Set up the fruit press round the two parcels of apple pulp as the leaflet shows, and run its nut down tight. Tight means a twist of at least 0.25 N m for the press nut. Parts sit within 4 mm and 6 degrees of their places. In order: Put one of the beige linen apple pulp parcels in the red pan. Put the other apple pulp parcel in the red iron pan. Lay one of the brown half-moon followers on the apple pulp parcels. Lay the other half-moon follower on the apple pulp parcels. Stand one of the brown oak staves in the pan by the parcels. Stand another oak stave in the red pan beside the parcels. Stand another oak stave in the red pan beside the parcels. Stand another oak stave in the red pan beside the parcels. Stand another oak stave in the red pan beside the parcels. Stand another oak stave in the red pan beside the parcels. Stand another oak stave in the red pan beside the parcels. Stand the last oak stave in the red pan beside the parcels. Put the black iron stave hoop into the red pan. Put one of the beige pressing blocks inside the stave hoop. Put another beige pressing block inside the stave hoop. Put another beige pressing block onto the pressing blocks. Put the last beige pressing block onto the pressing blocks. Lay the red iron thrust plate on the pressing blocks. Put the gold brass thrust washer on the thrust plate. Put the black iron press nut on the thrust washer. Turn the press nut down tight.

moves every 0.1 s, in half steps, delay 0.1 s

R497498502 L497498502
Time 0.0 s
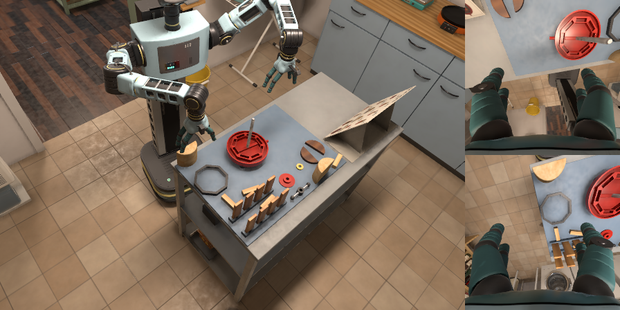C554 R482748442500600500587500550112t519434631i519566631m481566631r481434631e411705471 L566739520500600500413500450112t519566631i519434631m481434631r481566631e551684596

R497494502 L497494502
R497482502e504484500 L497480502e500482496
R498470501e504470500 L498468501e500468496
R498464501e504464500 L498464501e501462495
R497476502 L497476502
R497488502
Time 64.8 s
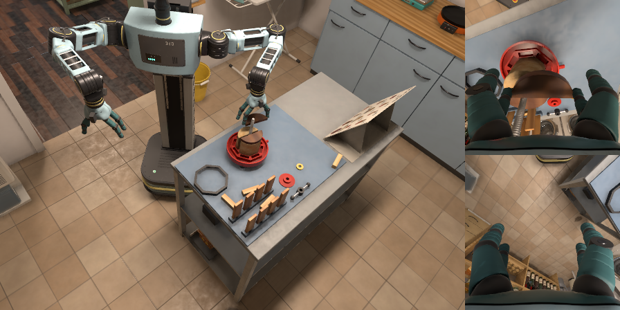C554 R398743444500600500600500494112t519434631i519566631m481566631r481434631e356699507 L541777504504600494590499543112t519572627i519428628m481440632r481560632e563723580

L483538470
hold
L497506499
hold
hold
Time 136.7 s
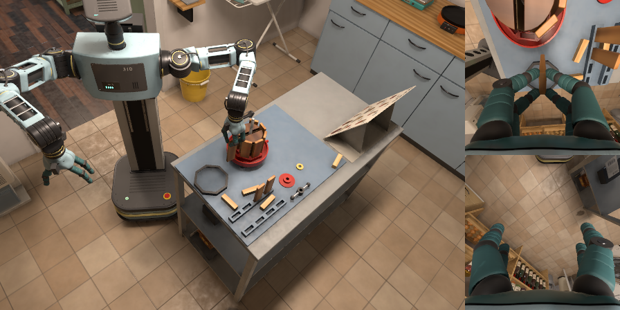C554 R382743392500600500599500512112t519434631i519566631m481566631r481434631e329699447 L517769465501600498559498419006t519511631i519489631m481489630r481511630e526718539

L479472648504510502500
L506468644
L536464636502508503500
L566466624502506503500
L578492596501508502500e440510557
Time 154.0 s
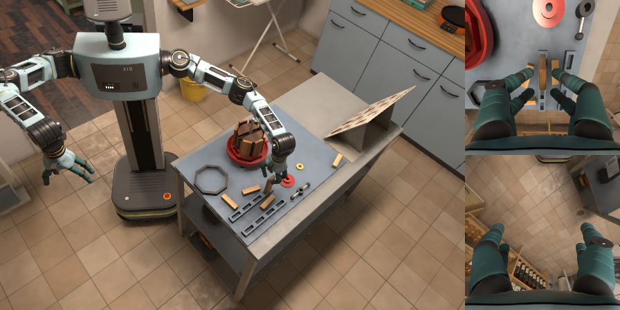C554 R382743392500600500599500512112t519434631i519566631m481566631r481434631e329699447 L561790433500600500567500426026t519521631i519479631m481479631r481521631e523735501

hold
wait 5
L497496502
L495496503
hold
hold
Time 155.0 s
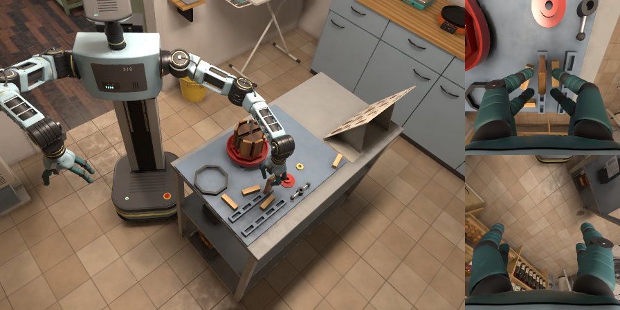C554 R382743392500600500599500512112t519434631i519566631m481566631r481434631e329699447 L561792433500600500567500426026t519521631i519479631m481479631r481521631e523736501

hold
Lt500496500i500505500m500504500r500496500
hold
Lt500496500i500505500m500504500
Lt500496500i500505500m500504500r500496500
Lt500496500i500505500m500504500r500496500
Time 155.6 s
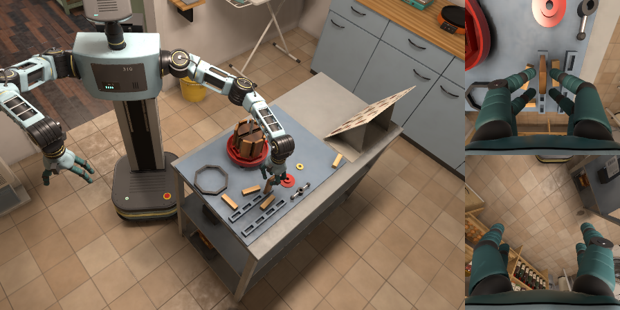C554 R382743392500600500599500512112t519434631i519566631m481566631r481434631e329699447 L561792433500600500567500426018t519517631i519483631m481482631r481518631e523736501

Lt500496500i500505500m500504500r500496500
Lt500496500i500505500m500504500r500496500
Lt500496500i500505500m500504500r500496500
Lt500501500i500500499m500504500r500496500
Lt500498499i500505498m500503499r500497499
Lt500492497i500514494m500511495r500489495
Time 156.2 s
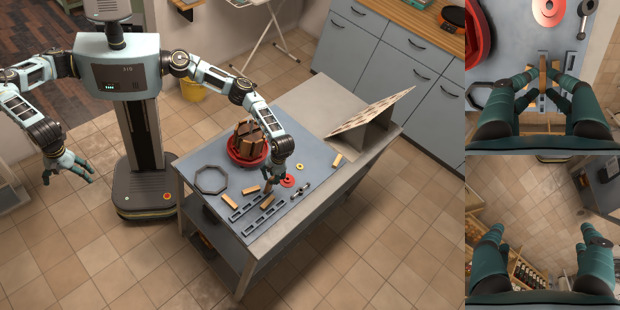C554 R382743392500600500599500512112t519434631i519566631m481566631r481434631e329699447 L561792433500600500567500426009t519513631i519488632m481487631r481513631e523736501

Lt500486494i500521490m500518491r500481491
L497496502t500485493i500523488m500521489r500479489
L497482502m500520490
L497462502
L496438505500494500500
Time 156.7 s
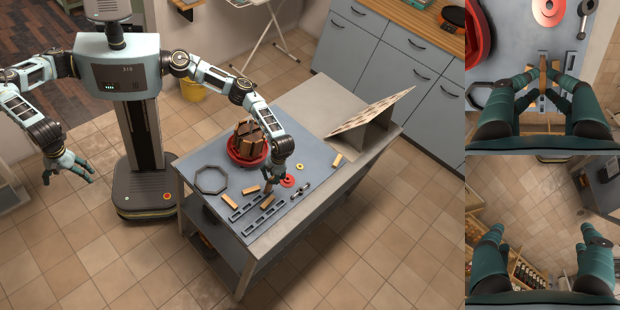C554 R382743392500600500599500512112t519434631i519566631m481566631r481434631e329699447 L561792433500600500567500426006t519512630i519489631m481489630r481511630e523736501

L487422510500488500500
L461420529500470500500
L433428552500454500500
L407448576500436500500
L391466588499426503500
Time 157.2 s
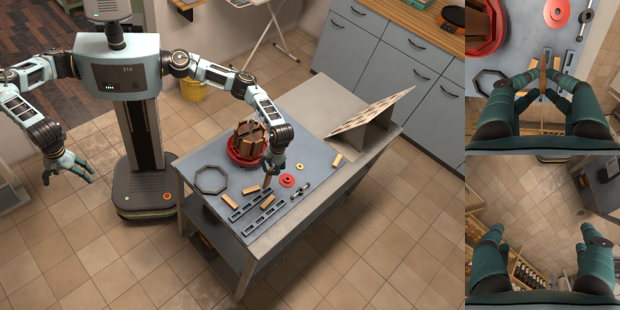C554 R382743392500600500599500512112t519434631i519566631m481566631r481434631e329699447 L556777437501600500577499436006t519512630i519489631m481489630r481511630e526732508

L382478593500418504500
L379484594500412504500
L381484593503410505500e489450598
L384482596501410506500
L398476604501414506500
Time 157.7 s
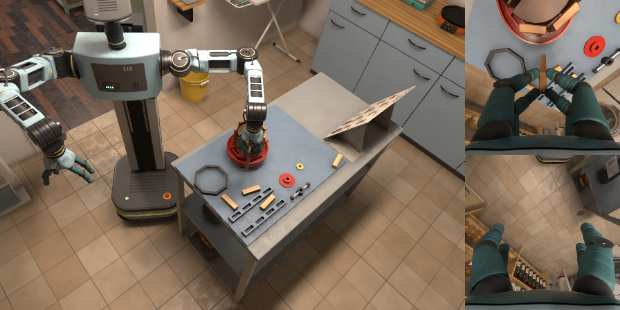C554 R382743392500600500599500512112t519434631i519566631m481566631r481434631e329699447 L533772455502600499599498489006t519512630i519489631m481489630r481511630e527720532

L420472610500420504500
L470486605502430503500
L517506590502442503500
L536532560502462503500e475486544
L531546533502480503500
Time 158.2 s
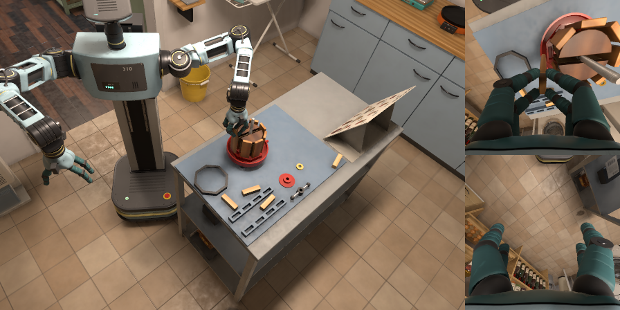C554 R382743393500600500599500512112t519434631i519566631m481566631r481434631e329699447 L521769476501600499590499543006t519512630i519489631m481489630r481511630e519710553

L515538514
hold
L498504504
hold
hold
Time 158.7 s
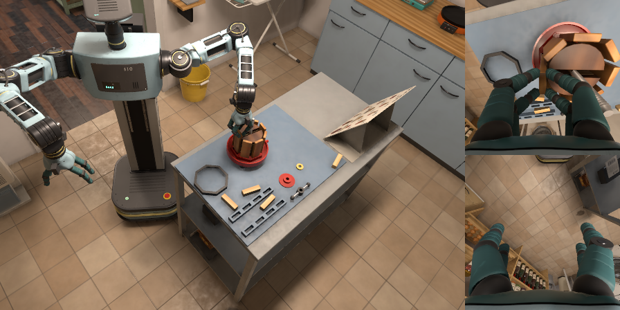C554 R382743392500600500599500512112t519434631i519566631m481566631r481434631e329699447 L526775480500600500586500551006t519512630i519489631m481489630r481511630e518709556

hold
L498500501498500501500
L498502501497500502500
L498506501498500504500
L498508501
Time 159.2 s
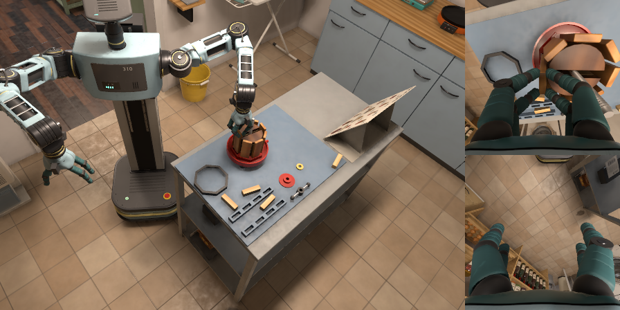C554 R382743392500600500599500512112t519434631i519566631m481566631r481434631e329699447 L525776480499600499586501551006t519512630i519489631m481489630r481511630e518709556

L498510501
L498512501
L497512502
L497512502
L497512502
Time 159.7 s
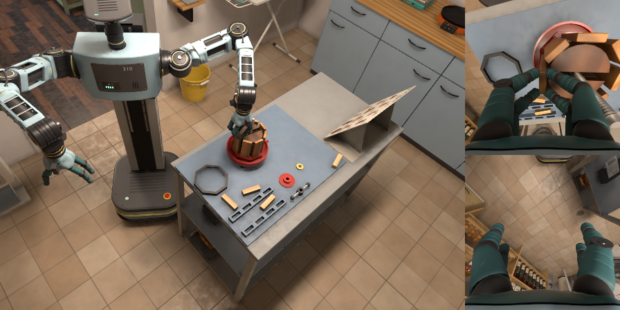C554 R382743392500600500599500512112t519434631i519566631m481566631r481434631e329699447 L526778480498600499586502551006t519512630i519489631m481489630r481511630e518709556

L498512501
L499512503
L499512503
L497510502
hold
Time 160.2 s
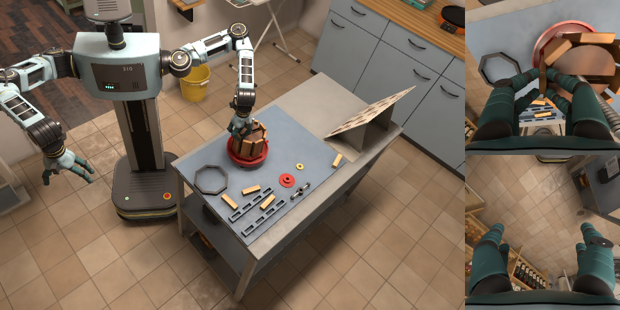C554 R382743392500600500599500512112t519434631i519566631m481566631r481434631e329699447 L526781480498600499586502551006t519512630i519489631m481489630r481511630e518710555

L497500502
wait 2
Lt500493497i500512495m500511495r500490495
Lt500499500i500499500m500501500r500500499
Lt500502500i500498500m500498500r500502500
Lt500504500i500496500m500496500r500504500
